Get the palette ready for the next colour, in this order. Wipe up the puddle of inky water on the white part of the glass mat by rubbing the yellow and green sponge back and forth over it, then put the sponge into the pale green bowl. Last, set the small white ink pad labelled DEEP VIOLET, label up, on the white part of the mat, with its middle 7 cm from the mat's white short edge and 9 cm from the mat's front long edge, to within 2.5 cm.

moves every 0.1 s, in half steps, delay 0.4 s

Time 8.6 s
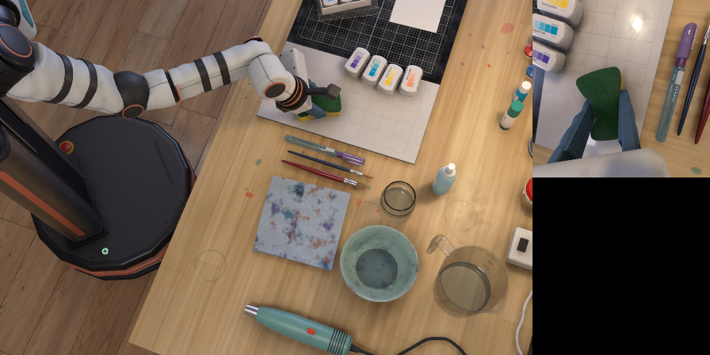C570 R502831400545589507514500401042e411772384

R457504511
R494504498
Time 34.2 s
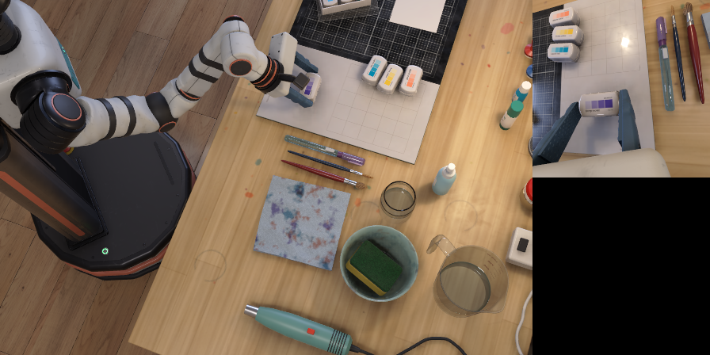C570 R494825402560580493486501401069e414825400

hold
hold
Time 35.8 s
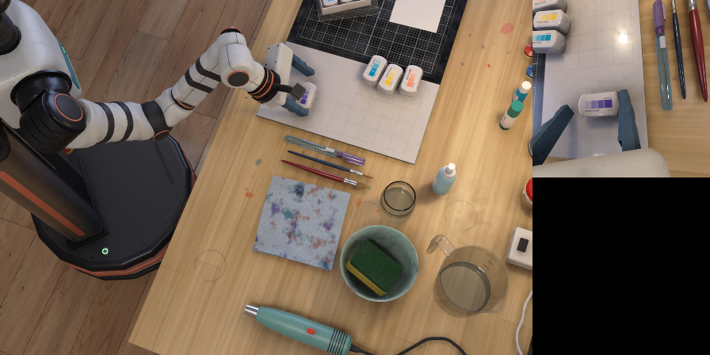C570 R493831401559580492486500401089e410829397

R498430496498500499500
R498426499
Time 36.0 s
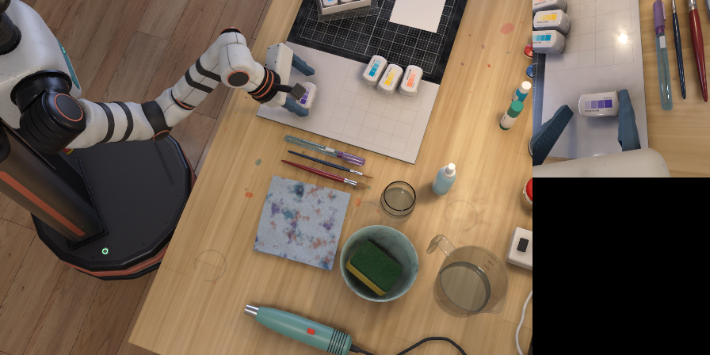C570 R493831401559580492486500401089e410829397

R499438502
R497456500
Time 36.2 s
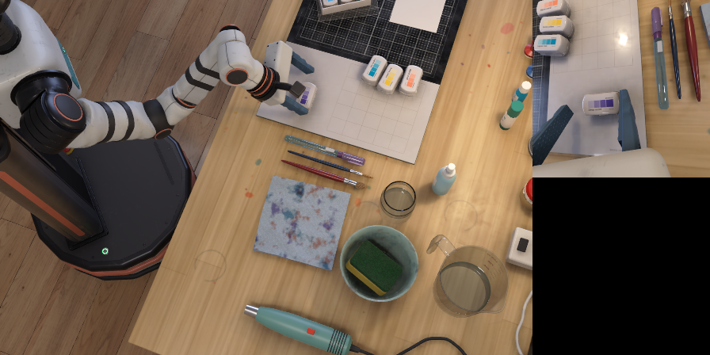C570 R493826400559580492486500401089e411828397

R497478500
hold
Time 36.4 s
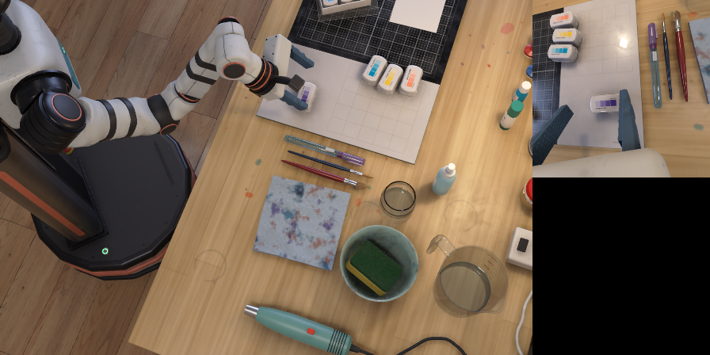C570 R493820400560580492487500401089e414825398

hold
hold
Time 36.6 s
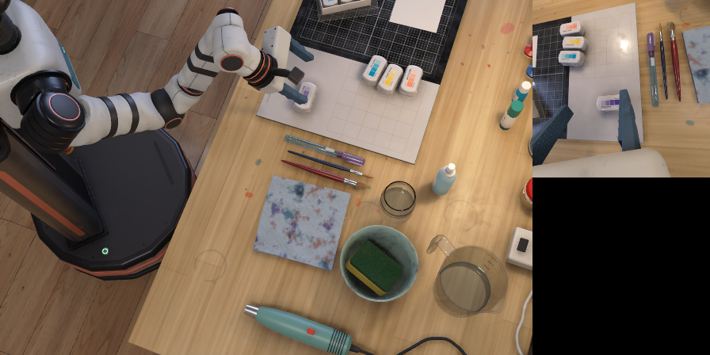C570 R493812400560580492487500401089e418821400

hold
hold
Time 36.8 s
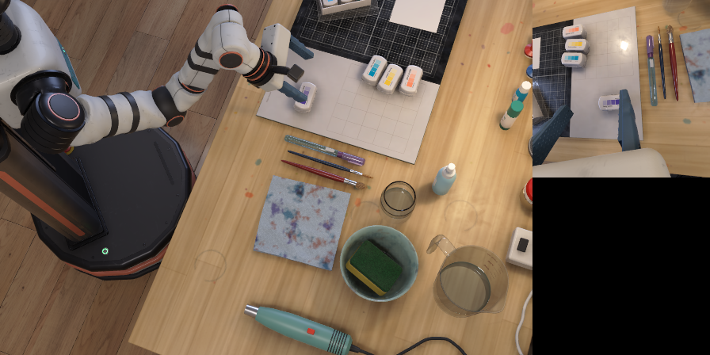C570 R493811400560580492487500401089e419819400

hold
hold
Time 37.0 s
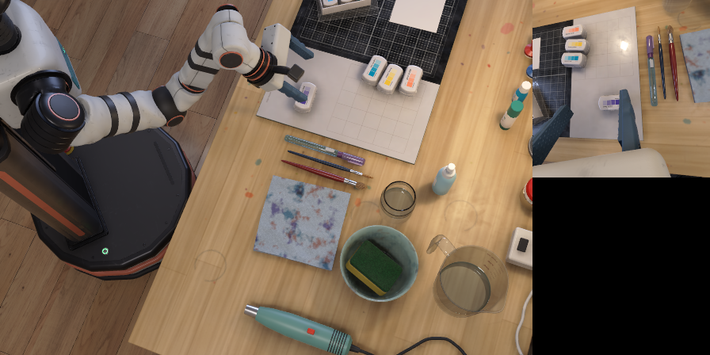C570 R493811400560580492486500401089e419819400

hold
hold
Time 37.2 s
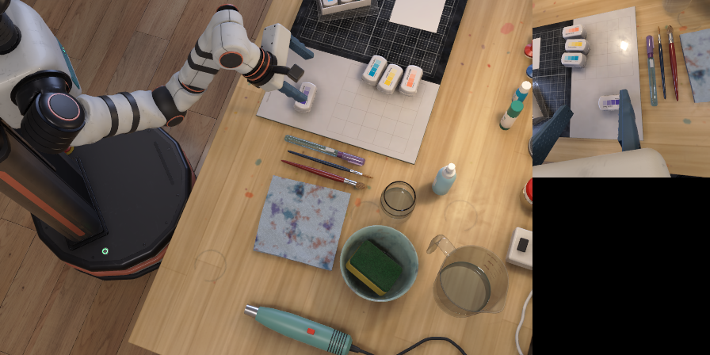C570 R493811400560580492486500401089e419819400

hold
hold
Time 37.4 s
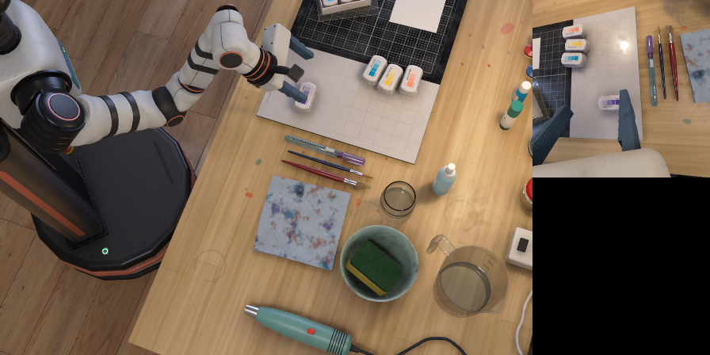C570 R493811400560580492486500401089e419819400

hold
hold
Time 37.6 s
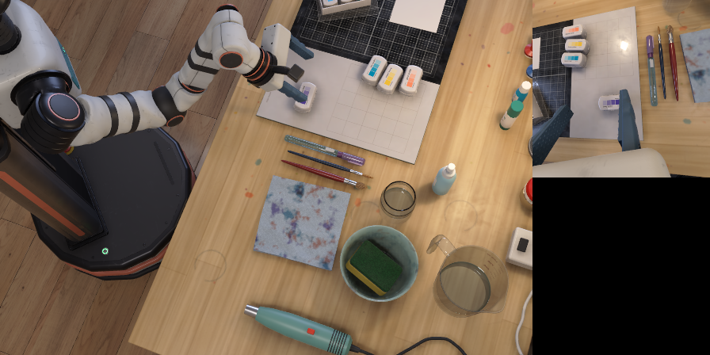C570 R493811400560580492486500401089e419819400

hold
hold
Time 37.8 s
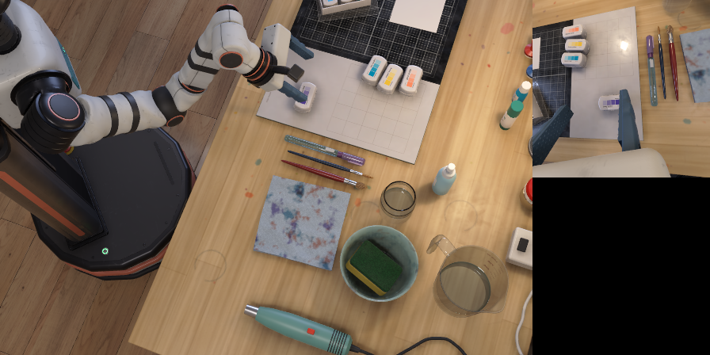C570 R493811400560580492486500401089e419819400

hold
hold
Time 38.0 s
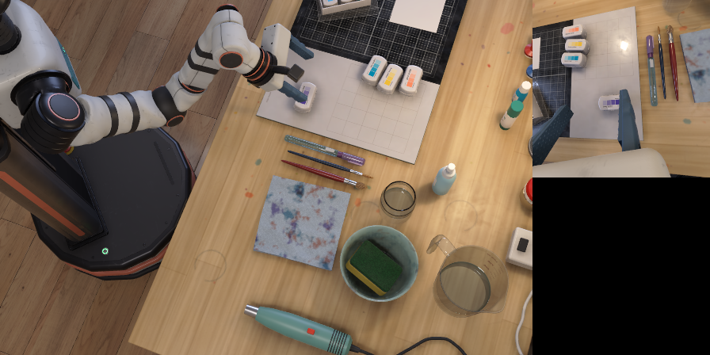C570 R493811400560580492486500401089e419819400

hold
hold
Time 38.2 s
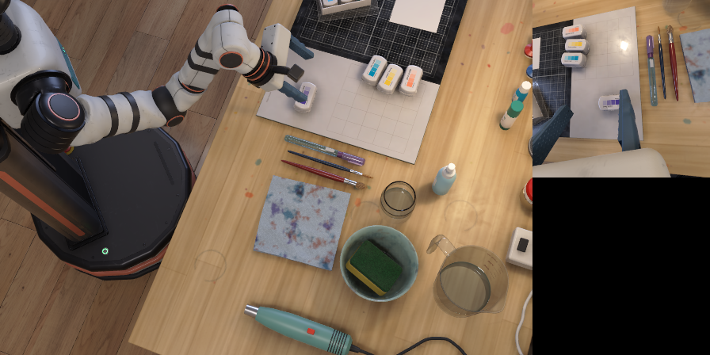C570 R493811400560580492486500401089e419819400

done
